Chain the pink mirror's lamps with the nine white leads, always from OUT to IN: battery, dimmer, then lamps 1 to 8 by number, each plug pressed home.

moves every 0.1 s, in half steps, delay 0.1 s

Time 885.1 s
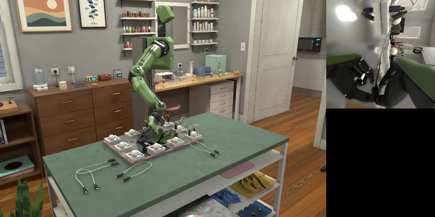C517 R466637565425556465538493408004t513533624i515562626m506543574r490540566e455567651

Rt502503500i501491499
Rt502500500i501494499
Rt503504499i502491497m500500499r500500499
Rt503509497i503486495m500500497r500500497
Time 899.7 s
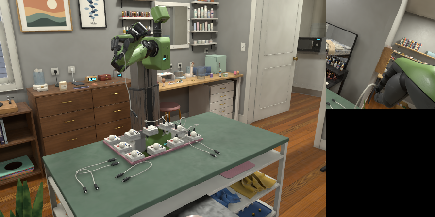C517 R444528567482585450432453444000t514535624i516557626m507544566r490542559e433547649

hold
hold
hold
hold
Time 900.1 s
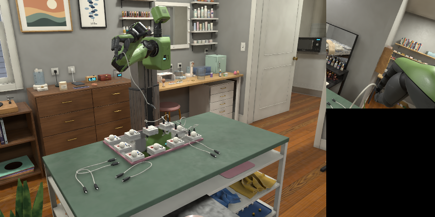C517 R444528566482585450432453444000t514535624i516557626m507544566r490542559e433547648

hold
hold
hold
R500502500
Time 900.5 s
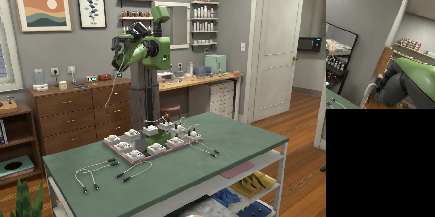C517 R444528566482585450432453444000t514535624i516557626m507544566r490542559e433547648

R500508500e500510500
R501512502e500514500
hold
hold
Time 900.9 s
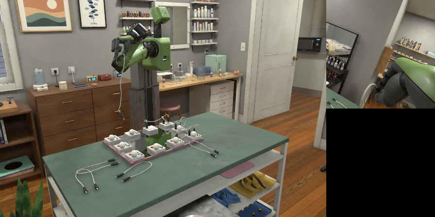C517 R444530566482585450432453444000t514535624i516557626m507544566r490542559e433549648

hold
hold
R500500500
hold
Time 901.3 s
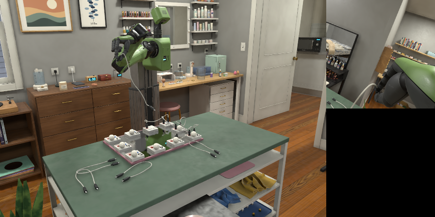C517 R444530567482585450432453444000t514535624i516557626m507544566r490542559e433549648

hold
hold
hold
hold
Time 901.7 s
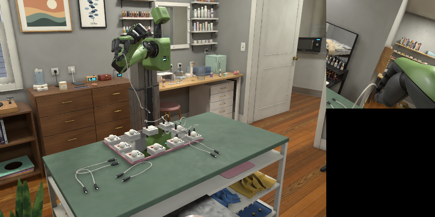C517 R444530566482585450432453444000t514535624i516557626m507544566r490542559e433549648

hold
hold
hold
hold
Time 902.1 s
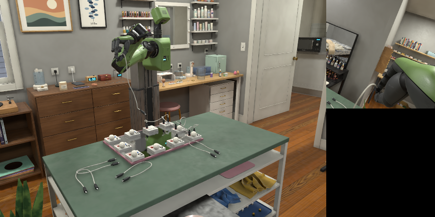C517 R444530566482585450432453444000t514535624i516557626m507544566r490542559e433549649

hold
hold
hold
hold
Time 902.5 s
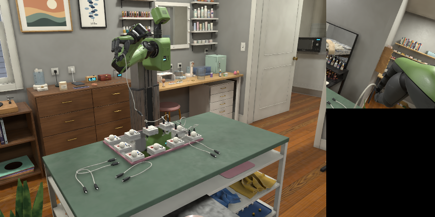C517 R444530566482585450432453444000t514535624i516557626m507544566r490542559e433549649

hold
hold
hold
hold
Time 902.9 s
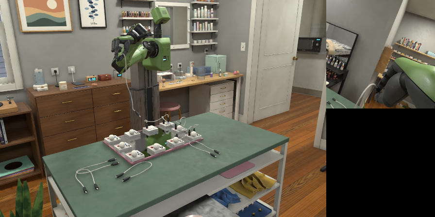C517 R444530566482585450432453444000t514535624i516557626m507544566r490542559e433549649

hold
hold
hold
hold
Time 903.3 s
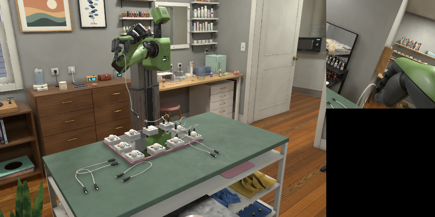C517 R444530566482585450432453444000t514535624i516557626m507544566r490542559e433549648

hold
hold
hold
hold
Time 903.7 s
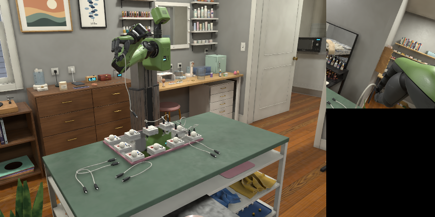C517 R444530566482585450432453444000t514535624i516557626m507544566r490542559e433549648

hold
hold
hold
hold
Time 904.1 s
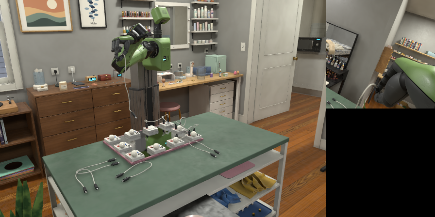C517 R444530566482585450432453444000t514535624i516557626m507544566r490542559e433549648

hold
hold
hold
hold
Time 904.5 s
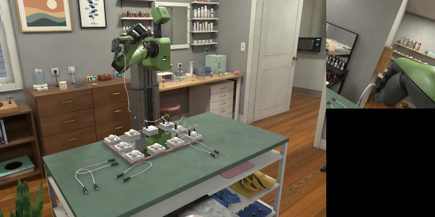C517 R444530566482585450432453444000t514535624i516557626m507544566r490542559e433549648

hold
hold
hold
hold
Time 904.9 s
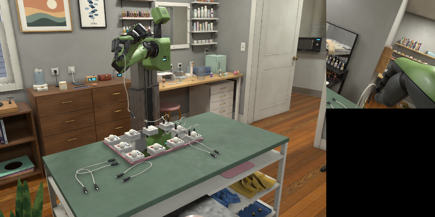C517 R444530566482585450432453444000t514535624i516557626m507544566r490542559e433549648

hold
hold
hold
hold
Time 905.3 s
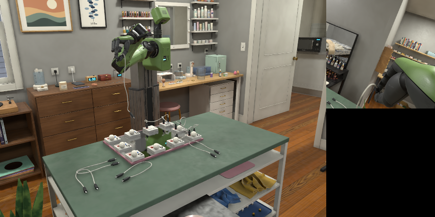C517 R444530566482585450432453444000t514535624i516557626m507544566r490542559e433549648

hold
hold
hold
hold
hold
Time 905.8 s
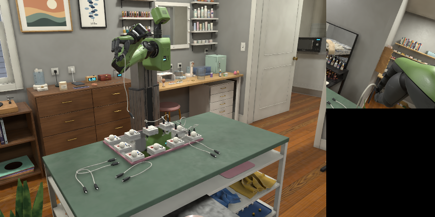C517 R444530566482585450432453444000t514535624i516557626m507544566r490542559e433549648

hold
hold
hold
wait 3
R500502500
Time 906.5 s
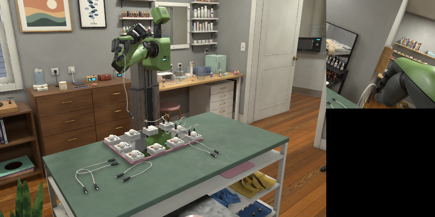C517 R444530566482585450432453444000t514535624i516557626m507544566r490542559e433549648

R502512499504500502500
R503528497508498506500
R505554496516498513500
R505578496523498515500
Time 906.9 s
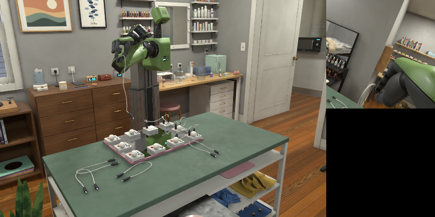C517 R444533566481586452433453442000t514535624i516557626m507544566r490542559e433550649

R504596499526500515500
R506604501526500512500
R511606501523498509500
R520604502522498505500
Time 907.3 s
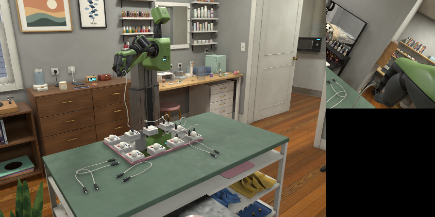C517 R445551566472590467438457434000t514535624i516557626m507544566r490542559e434555650

R534600500516496497500
R548594499511494491500
R563584497506492485500
R574574496500490482500
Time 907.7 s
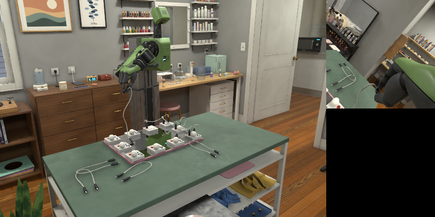C517 R451572567474594477440466428000t514535624i516557626m507544566r490542559e438564651

R582566492496490477500
R586560488494490474500
R588558484491492471500
R587558483490492469500
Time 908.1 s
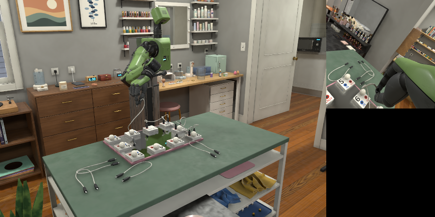C517 R468587565490596475440474424000t514535624i516557626m507544566r490542559e446573652

R587558480489494468500t501509497i501492497
R585556477489494465500t501510497i501491497m500501499r500500499
R582556476488496463500t501512497i501490497m500501498r500501498
R577558477488496463500t501512496i502488496
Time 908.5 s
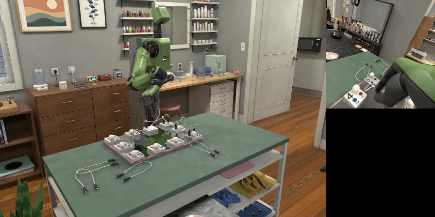C517 R486599560513594468439482423000t514536624i516557626m507544566r490542558e455579654

R570566481488498463500t501513495i502486495m500500498
R558572486490498466500t502514495r500500499
R542564491493500472500
R527548495496500480500
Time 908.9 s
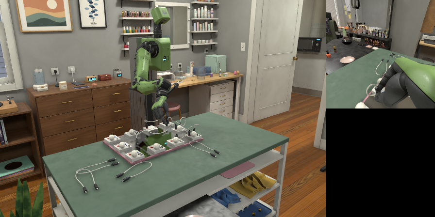C517 R501611556536585462437492423000t513536624i516557626m507545563r490543557e461584657

R513526500
Rt502509497i502490497
Rt501506498i501493498
Rm500500501r500500501
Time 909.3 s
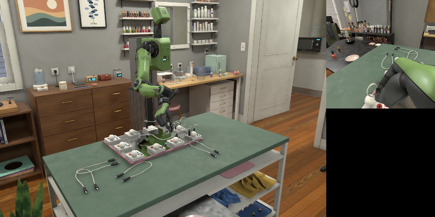C517 R505618555543581460436496423000t513536624i516557626m507545563r490543556e463586659

Rm500500502r500500502
hold
R499498498
hold
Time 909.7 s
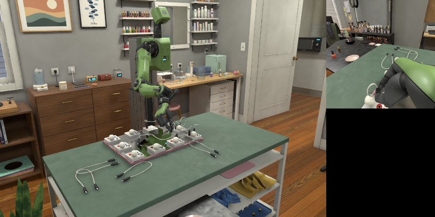C517 R505618555543581460436496423001t513535624i516558626m507545565r490543558e463586659

hold
hold
hold
hold
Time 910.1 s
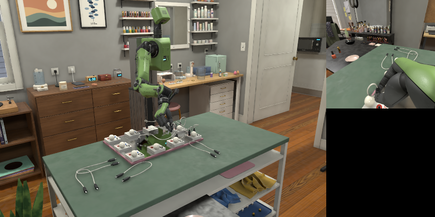C517 R505618555543581460436496423001t513535624i516558626m507545565r490543558e463586658

hold
R500518500493494498500i501493498m500499501r500499501
R500536500487488497500i501494498
R498544501490488498500
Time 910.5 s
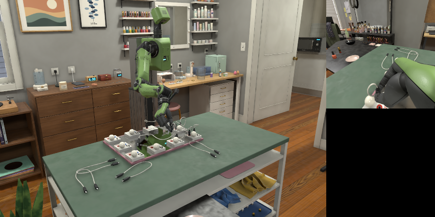C517 R505619555544580459437495422001t513535624i516558626m507544565r490542558e463587659

R498538501496492498500t501506498m499500501
R501530502r500500501
R501522502500496500500t502505499m500500501
Rm500500501
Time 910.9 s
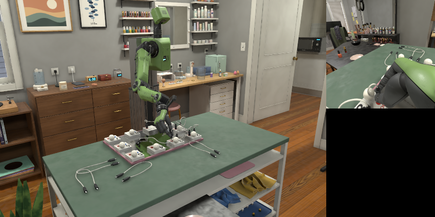C517 R505627555548578459442493419000t513535624i516558626m506544566r490542559e461589661

Rt501506499
hold
hold
R502498499510510500500
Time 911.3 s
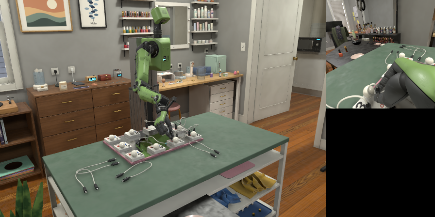C517 R505628555548578459443492418001t514535624i516557626m506544567r490542560e462589661

R502498499518518500500
R503498500516514500500
hold
hold
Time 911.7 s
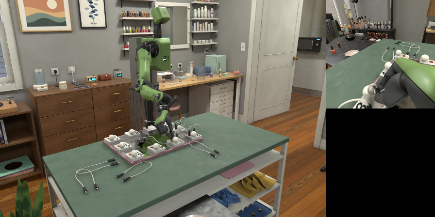C517 R505628555545581463437499422001t514535624i516557626m506544567r490542560e466587659

hold
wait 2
R501500502
R501502502t501507498
R500504500
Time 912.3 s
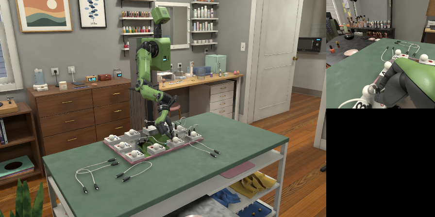C517 R505628555545581463437500423001t514535624i516557626m506544567r490542560e466587659

R502506499
hold
R501504502
hold
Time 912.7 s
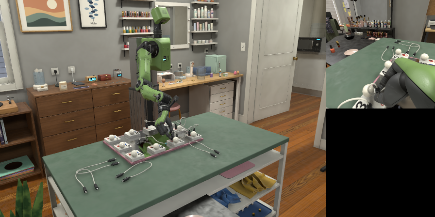C517 R505629555545581463437500423000t514535624i516558626m506544567r490542560e466587659

R500502500i501493498
Rt500508498i501492498m500500499r500500499
Rt501511497i502490497m500501498r500500498
R500504500t501512496i502488496m500500497r500501497
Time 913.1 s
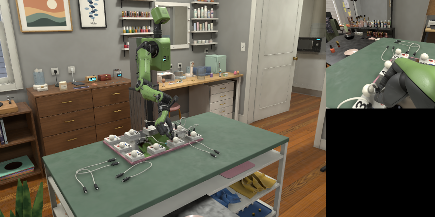C517 R505629555545581463437500423000t514536624i516558626m506544567r490542560e466587659

R500506500500500500500t501513495i502486495m500500497
R500506500t501514495m500500498
R500506500
R500506500t501513496m500501499r500500499
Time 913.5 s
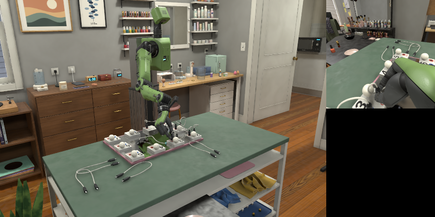C517 R505629555545581463437500422000t514536624i516557626m506544564r490543557e466587659

hold
hold
R500508500t501515495i502485495
R500510500
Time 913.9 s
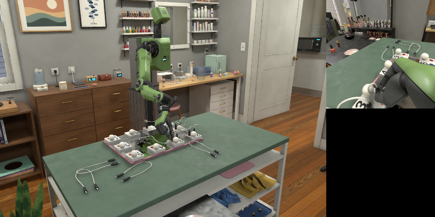C517 R505629555546581463437500422000t514536624i516557626m506545563r490543556e466587659

R500510500501498502500
R500512500t501514495i503485494
hold
hold
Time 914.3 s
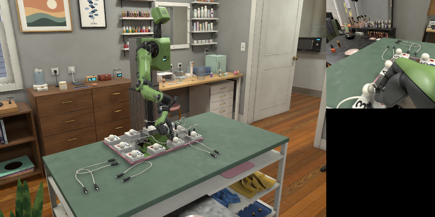C517 R505629555546581463438500422000t514536624i516557626m506545563r490543556e467587659

hold
R497510500
R497512500
Rt501515495
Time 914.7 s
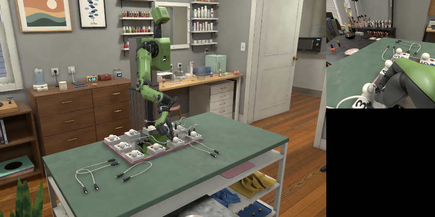C517 R506630555546581463438500422000t514536624i517557626m506545563r490543556e467587659

hold
R497508500
R499506498t501512496i501489496
R499504498t500504499i500496499
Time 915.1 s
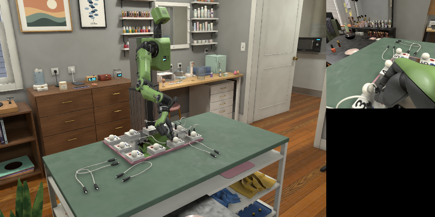C517 R505630555546581463438500422000t514536624i517557626m506545563r490543556e467587659

Rt500499500i500501500
Rt500498500i500502500
Rt500497500i500503500
Rt500496500i500504500
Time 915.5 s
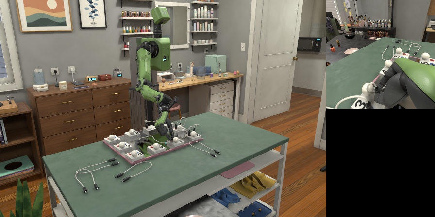C517 R505630555545581464437500422003t514534624i517558626m506545563r490543556e467587659

Rt501495500i499506500m500498503r500498504
Rt501497500i499504499m500499504r500499505
Rm500499507r500499505
Rm500500504r500499506
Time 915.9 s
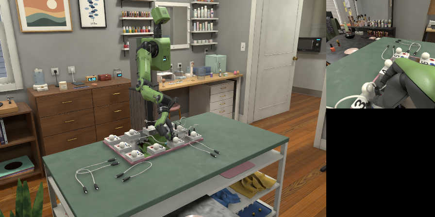C517 R505630555545581464438500422010t515529624i516564626m506544565r490541559e467587659

Ri499500500r500499505
R502494499m500500502
R503490497500502500500
Rm500500502r500500501
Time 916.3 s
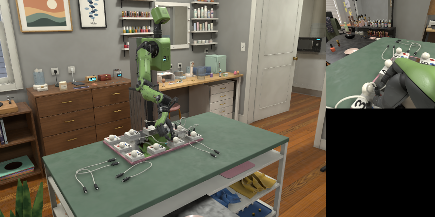C517 R505630555545581464438500422010t515529624i515565625m506544570r490540565e467587659

Rm500500502
R500500500500500500500m500500502
Rm500500502
Rt500503500i500498500m500500502
R501500502t501505499i501496499m500500501r500500499
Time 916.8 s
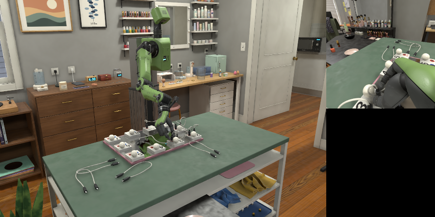C517 R506629554545581463437500422010t515529624i515564625m507543573r490540566e467586659

R503498503t500502500i500497500r499500500
Rt500503500i500497500r499500500
Ri500498501r500500501
Rt500503500i501496500r501500500
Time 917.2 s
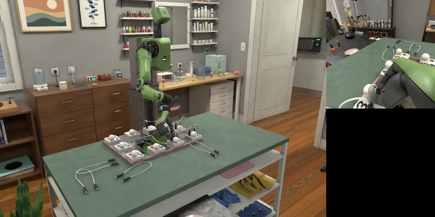C517 R506629555545581463437500422004t515533624i515561625m507543574r489540566e467587659

Rt500503500i501495500
Rt500501500i501495500
Rt500506498i500494498
Rt501513495i502487494m500500497r500500497
